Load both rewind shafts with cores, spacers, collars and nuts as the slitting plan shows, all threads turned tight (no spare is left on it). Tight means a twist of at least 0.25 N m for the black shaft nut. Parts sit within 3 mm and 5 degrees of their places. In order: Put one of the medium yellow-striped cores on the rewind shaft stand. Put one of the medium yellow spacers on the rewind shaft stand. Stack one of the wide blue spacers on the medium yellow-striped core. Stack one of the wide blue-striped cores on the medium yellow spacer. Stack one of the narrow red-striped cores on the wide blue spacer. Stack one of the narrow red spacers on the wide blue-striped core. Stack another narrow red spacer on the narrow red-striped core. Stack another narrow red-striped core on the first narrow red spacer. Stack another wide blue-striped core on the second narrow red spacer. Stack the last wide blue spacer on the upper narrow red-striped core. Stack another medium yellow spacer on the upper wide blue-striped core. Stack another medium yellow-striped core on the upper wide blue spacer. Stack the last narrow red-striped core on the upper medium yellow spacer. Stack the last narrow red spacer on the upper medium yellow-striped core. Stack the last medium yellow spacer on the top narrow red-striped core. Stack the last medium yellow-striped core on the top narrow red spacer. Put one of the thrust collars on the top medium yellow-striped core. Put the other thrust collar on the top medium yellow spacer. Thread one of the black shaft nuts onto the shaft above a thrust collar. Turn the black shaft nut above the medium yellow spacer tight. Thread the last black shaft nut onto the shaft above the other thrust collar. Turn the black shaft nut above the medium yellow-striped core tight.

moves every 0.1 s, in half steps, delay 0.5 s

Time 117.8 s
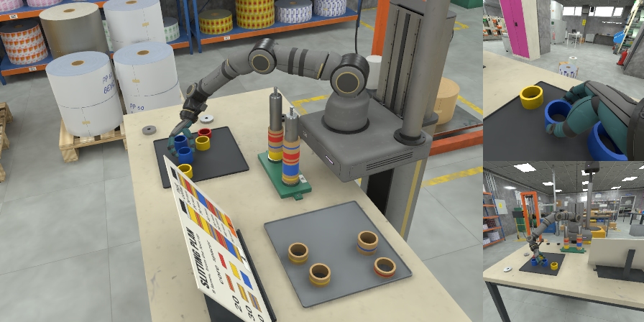C536 R439707549524578441407500462043t513510604i518565605m503566605e511629562

R586396491500476498500
R588398490500476500500
R590400488500476500500
R590402488500478498500
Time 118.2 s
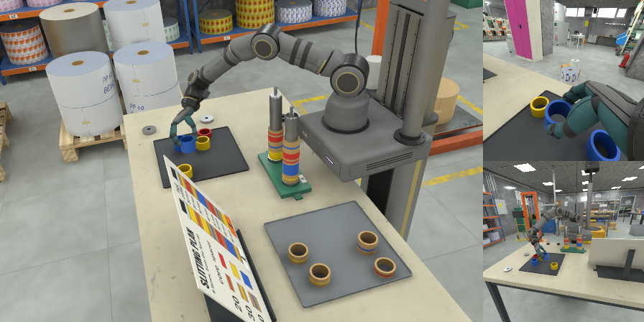C536 R444693549526578443409500459042t513510604i518565605m503565605e513618560

R590402488498478498500
R590402488498478498500
R591402486498478498500
R593402486500480498500
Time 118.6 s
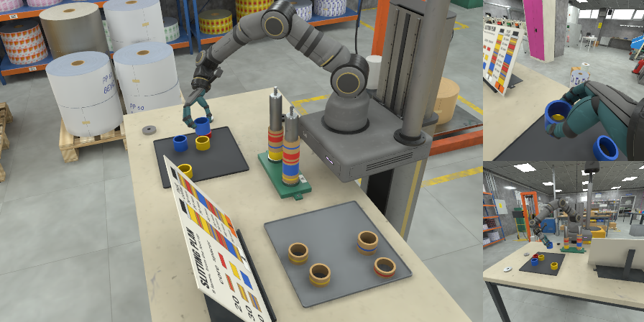C536 R459675547533578447415500447042t513510604i518565605m503565605e521600557

R595406486500480498500
R599412487500482498500
R605424486498480498500
R613436487498480498500
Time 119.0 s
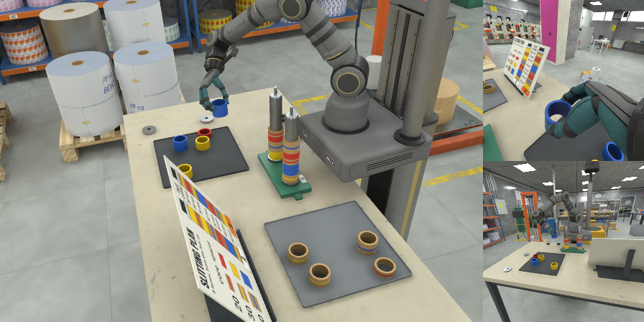C536 R475658545539578451422500437042t513510604i518565605m503565605e533587553

R613454487498480498500
R606470490500482498500
R584488491500486498500
R559498496
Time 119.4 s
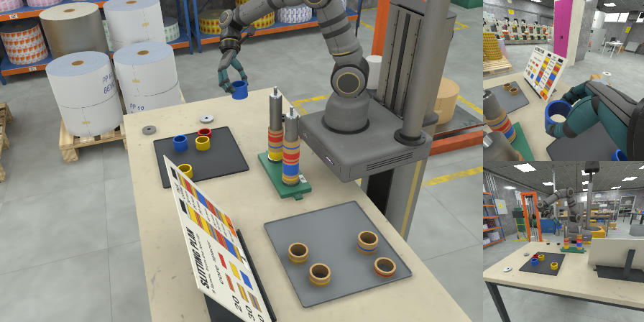C536 R491643543544578456429500429042t513510604i518565605m503565605e548578548

R531502498
R512502500
hold
R500500500500498500500
